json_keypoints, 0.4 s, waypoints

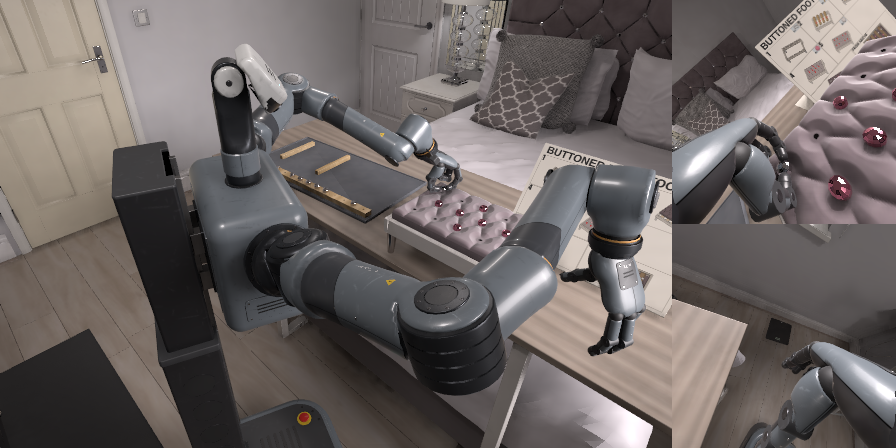R 515 -393 243, 2 45 -89, 0 -89 -45, 96, tips 17 -13 122, 29 102 125, 6 107 124, -18 107 121. L 625 174 144, 1 1 -100, -100 -8 -1, 7, tips 18 -29 107, 25 -61 109, 6 -45 63, -14 -42 57. Base. Camera -56 -713 767, 31 77 -56, 92 -38 -2
{"right": {"points": [512.8, -446.9, 350.6, 514.8, -341.3, 269.4, 514.4, -445.0, 217.4], "thumb": [17.3, -13.1, 121.8], "index": [28.6, 101.9, 124.8], "middle": [5.6, 106.8, 124.4], "ring": [-18.0, 106.9, 120.7]}, "left": {"points": [623.8, 173.2, 264.0, 611.1, 173.3, 143.9, 638.1, 175.4, 144.1], "thumb": [17.7, -29.5, 107.1], "index": [25.2, -60.9, 108.6], "middle": [5.6, -45.2, 63.1], "ring": [-13.5, -42.4, 56.6]}, "base": [0.0, 0.0, 0.000]}

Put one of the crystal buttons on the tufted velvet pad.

{"right": {"points": [512.7, -446.9, 350.6, 514.7, -341.3, 269.3, 514.3, -445.0, 217.3], "thumb": [17.0, -12.6, 121.7], "index": [29.2, 105.1, 122.9], "ring": [-17.5, 106.9, 120.7]}, "left": {"points": [624.1, 173.1, 261.3, 609.4, 173.1, 141.2, 640.2, 175.5, 141.4], "thumb": [17.5, -26.6, 107.3], "index": [25.3, -63.9, 108.9], "middle": [5.6, -45.3, 63.4], "ring": [-13.4, -42.0, 56.8]}}
